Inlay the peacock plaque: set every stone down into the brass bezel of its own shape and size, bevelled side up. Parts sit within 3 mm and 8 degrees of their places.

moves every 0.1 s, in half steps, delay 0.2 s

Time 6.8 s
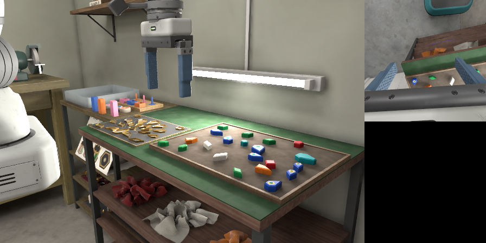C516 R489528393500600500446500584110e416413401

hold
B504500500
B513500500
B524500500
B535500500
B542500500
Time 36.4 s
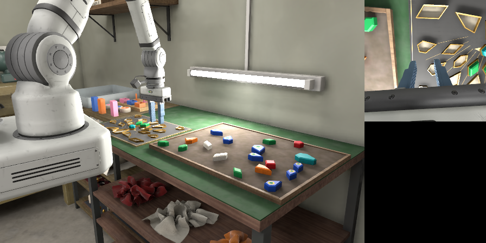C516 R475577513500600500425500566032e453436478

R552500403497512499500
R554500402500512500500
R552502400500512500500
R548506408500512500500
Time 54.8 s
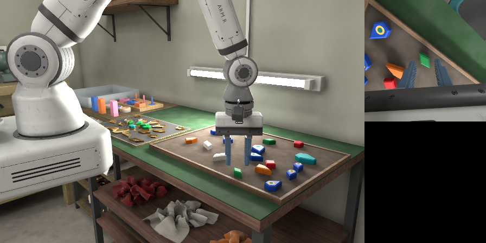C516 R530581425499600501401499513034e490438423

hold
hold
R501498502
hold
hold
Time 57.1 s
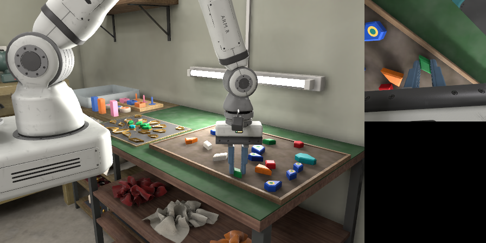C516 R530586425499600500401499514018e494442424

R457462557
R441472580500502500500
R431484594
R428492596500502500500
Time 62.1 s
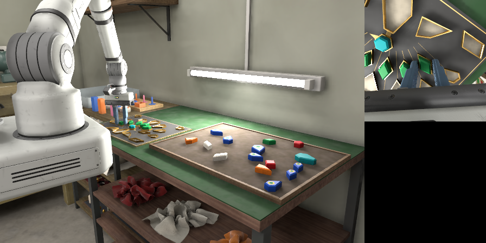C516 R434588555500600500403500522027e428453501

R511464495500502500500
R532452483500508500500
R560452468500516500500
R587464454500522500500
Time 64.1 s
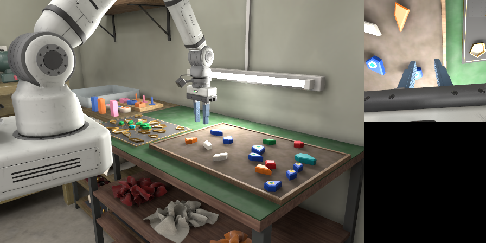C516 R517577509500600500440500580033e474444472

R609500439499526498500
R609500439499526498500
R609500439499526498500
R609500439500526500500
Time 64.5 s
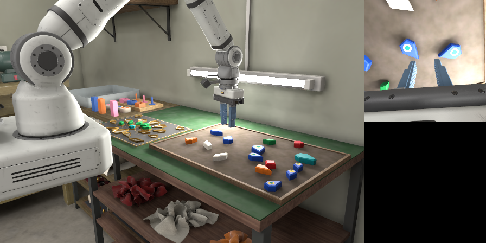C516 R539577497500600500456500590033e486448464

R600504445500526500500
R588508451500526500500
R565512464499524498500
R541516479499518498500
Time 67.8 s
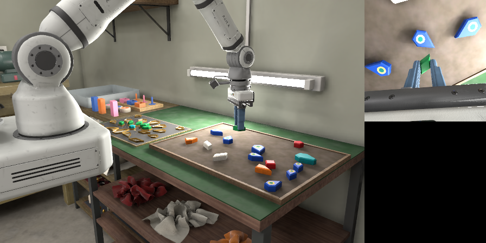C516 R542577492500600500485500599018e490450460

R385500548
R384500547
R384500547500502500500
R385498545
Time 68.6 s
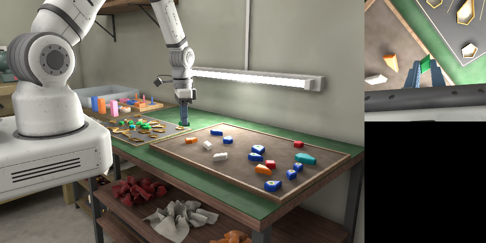C516 R496577510501600500486500599018e467439473

R384502547
R394506544501502502500
R407512538
R431518526
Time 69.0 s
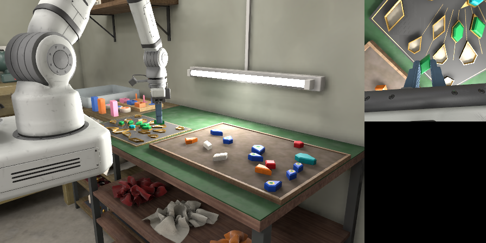C516 R473578519500600499487501599018e454437479

R458522517
R481520508
hold
hold
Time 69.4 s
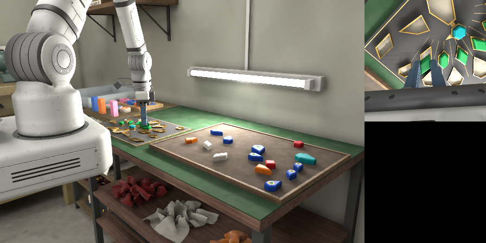C516 R461581524500600500488500599018e446439485

hold
hold
R500510500
R500518500
R501524502
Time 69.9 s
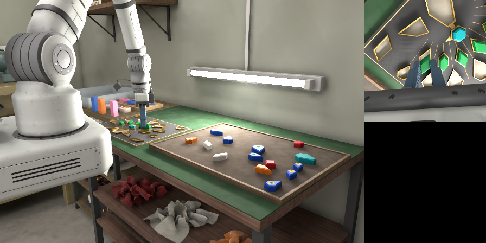C516 R461582524500600500488500599018e446440486

R501520502
R500518500
R500514500
R500510500
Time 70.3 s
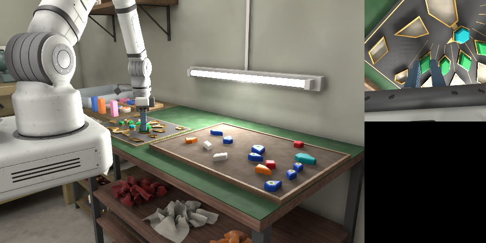C516 R461586525500600500488500599018e447443489

hold
hold
R500502500500502500510
R500502500500502500509
hold
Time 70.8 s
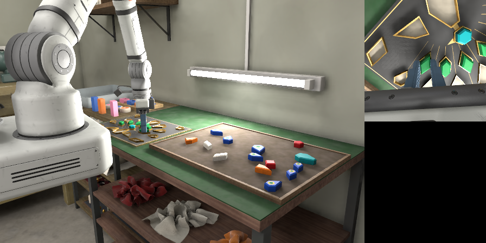C516 R461588525500600500488500599018e447444490

hold
hold
hold
R500492500
R500480500
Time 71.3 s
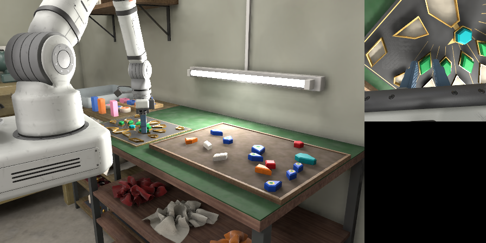C516 R461588525500600500489500599028e447444490

R510466493500496500500
R528454481500492500500
R554454465500486500500
R577462449500480500500
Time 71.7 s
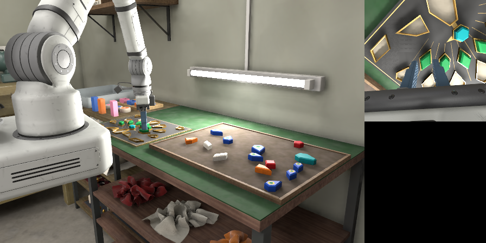C516 R462583524500600500487500599027e447442488

R593478438500476500524
R601490435499476498500
R601498435499476498500
R602500436499476498500
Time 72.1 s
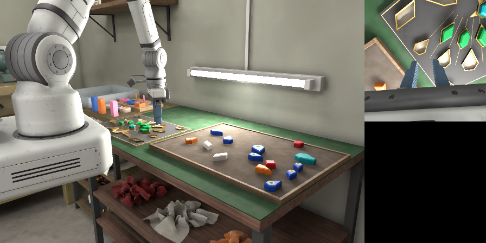C516 R477577513500600500473499596027e454436478

R602500434500476500500
R602500434500478500500
R601500435499478498500
R601500435499476498500
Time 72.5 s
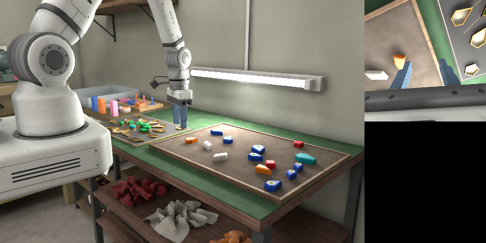C516 R497577501499600501458499591051e466436470

R601500435499476498500
R601498435499476498500
R601498435499476498500
R600500433499476498500
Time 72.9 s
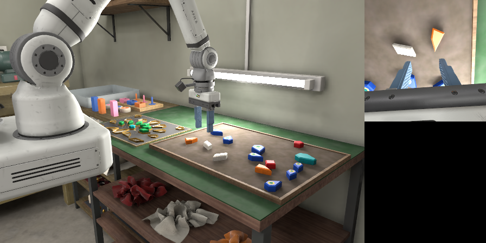C516 R518577488500600500444499583051e477439461

R601500435500476500500
R598502434500476500500
R593504441499478498500
R582508446499478498500
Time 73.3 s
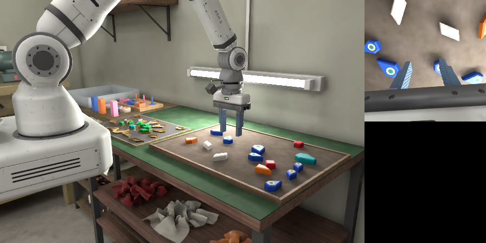C516 R538577475499600501431499572051e487443452

R560512461499480498500
R536516475500484500500
R516516489500490500500
R508508497
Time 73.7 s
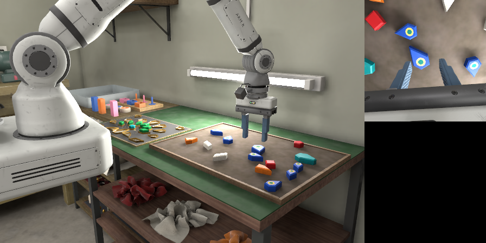C516 R552579465499600500421499561051e495449446

R502502499499498498500
hold
hold
R498514501
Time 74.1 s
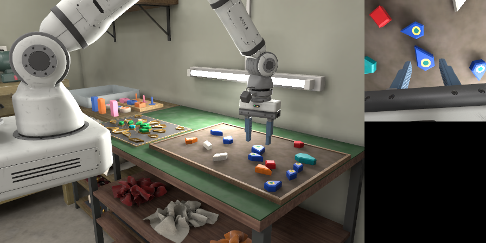C516 R554581464500600500419500559051e497451445

R498528501
R500534500
R500524500
R500514500
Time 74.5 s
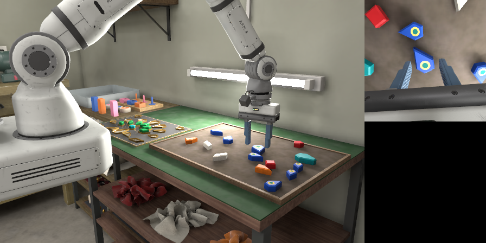C516 R554584464500600500419500559051e498452446

hold
hold
R500498500500500500475
hold
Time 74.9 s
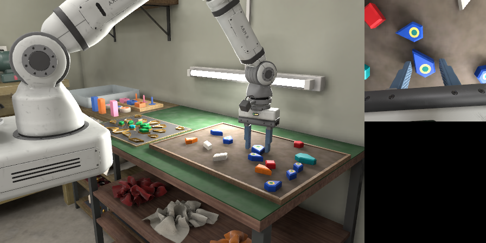C516 R554587464500600500419500559051e500455446

hold
hold
hold
hold
R500496500
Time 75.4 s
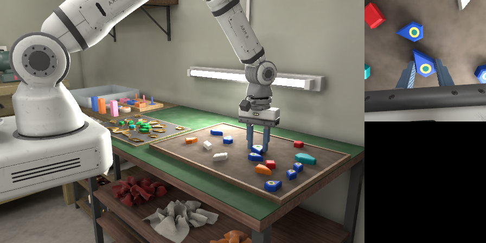C516 R554587464500600500419500559037e499455446

R500486500
R497472502
R481460518500504500500
R461458539500508500500
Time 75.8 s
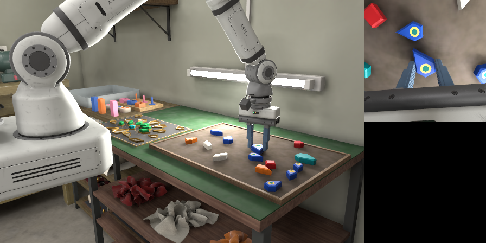C516 R554585464500600500419500559036e499454446

R441466565500514500500
R425478581500516500500
R416490590501518502500
R416494593501518502500
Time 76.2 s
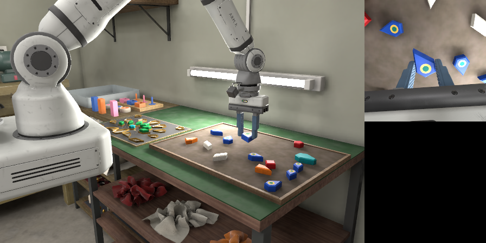C516 R545578473500600500423500564036e493448449

R416498593501518502500
R416500593500518500500
R415500591500518500500
R415500591501518502500
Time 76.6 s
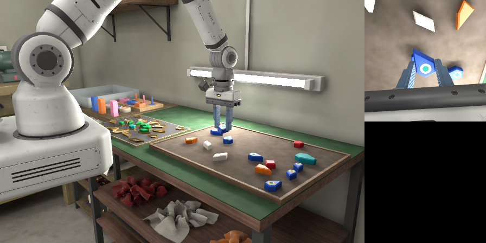C516 R529577492500600500432500573036e484444460

R415498591501518502500
R417500591501518502500
R416500593500518500500
R415500591502518499500
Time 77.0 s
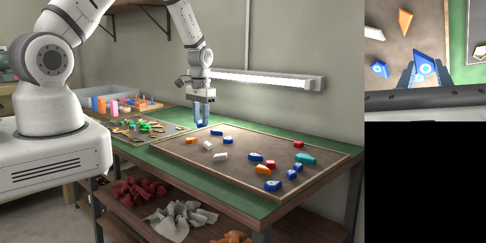C516 R512577510500600499442500581036e474443471

R415498591502518499500
R416498590501518502500
R417498591501518502500
R416500590501518502500
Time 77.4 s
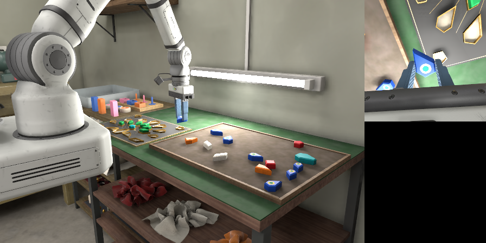C516 R495577528501600500452501588036e464444481

R415500591500518500500
R417504587500518500500
R427510580501518502500
R440516564501518502500
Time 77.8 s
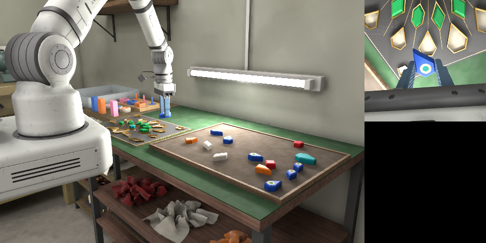C516 R478577546500600499464501593036e454448490

R461520542501514502500
R479522522502510499500
R493516507
R498506501500502500500
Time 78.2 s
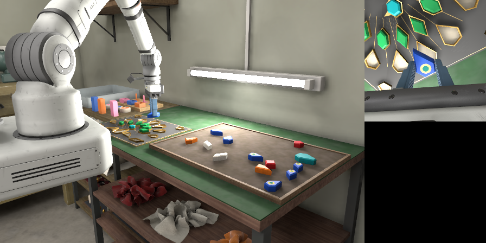C516 R468581558500600499474501597036e447454498

hold
hold
R500508500
R500518500
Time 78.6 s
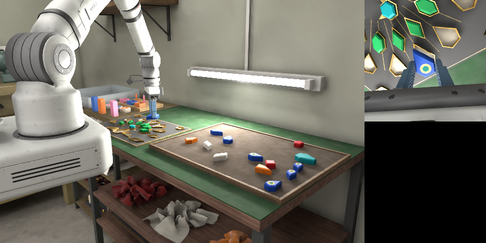C516 R467582558500600500476500597036e447455499

R501524502
R501520502
R500516500
R500514500
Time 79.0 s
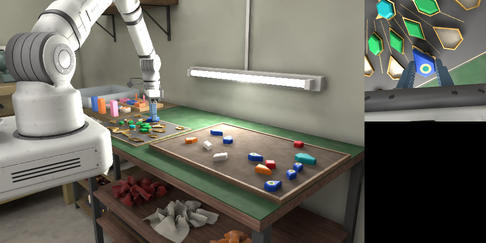C516 R467586558500600499476501597036e447457500

hold
R500504500
hold
hold
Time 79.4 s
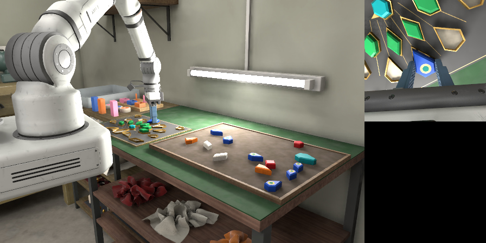C516 R467588559500600500476500597036e448459501

R499502498501500502510
R499502498501500502509
hold
R500500500
R500492500
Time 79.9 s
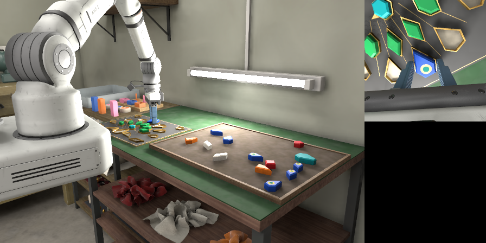C516 R467588558499600500476500597046e448459501

R500480500
R508466494500498500500
R522456482499494498500
R545454466500490500500
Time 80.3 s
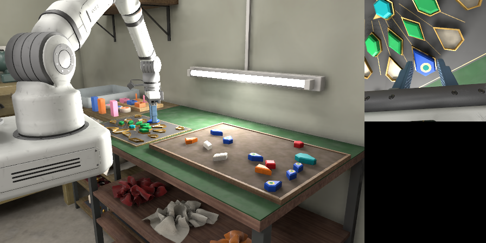C516 R467586558499600500476500597045e448458501

R564462448500486500500
R579474438500484500519
R584488432499482498500
R584498432500482500500
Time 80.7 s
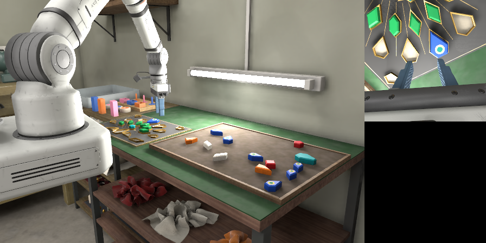C516 R477578551499600500468500595045e451451494

R587500432500484500500
R587500432500484500500
R587498432499484498500
R584500432499482498500
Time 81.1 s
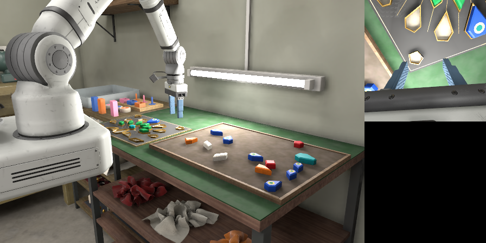C516 R494577537499600500458499591064e461448487

R584500432499482498500
R586500431500484500500
R587500432500484500500
R580504437499484498500
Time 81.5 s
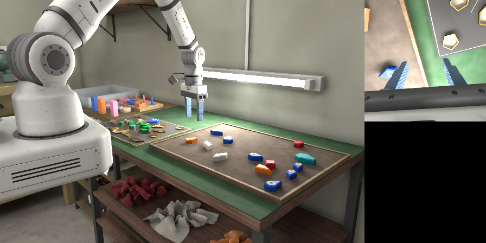C516 R511577524500600500447500585064e470447479

R569508445499482498500
R550512460499484498500
R531516474500488500500
R514514488
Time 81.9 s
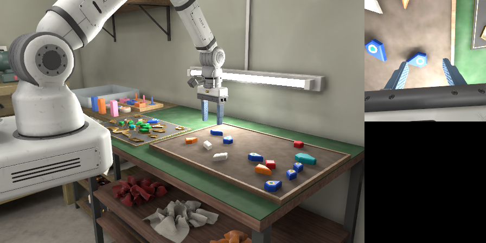C516 R526578512500600500437500578064e479449472

R505508497500498500500
R502502499
hold
hold
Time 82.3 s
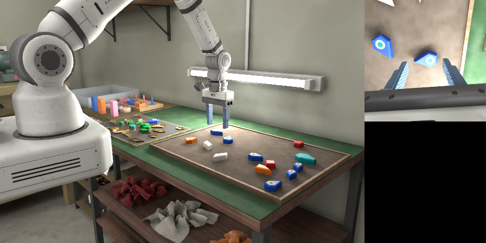C516 R529580509499600500434500575064e483451471

R500514500
R500528500499498498500
R500534500
R498524501
R498514501
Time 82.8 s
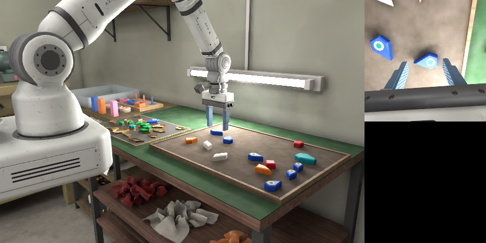C516 R529583509500600500434500575064e484453472

R500504500
hold
R500498500500500500475
hold
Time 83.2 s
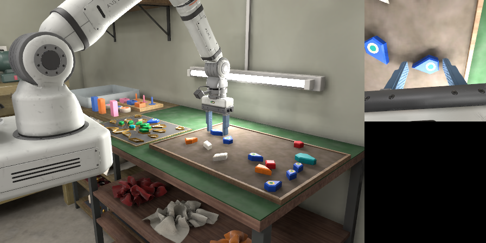C516 R529587509500600500433500574064e485455473

hold
hold
hold
hold
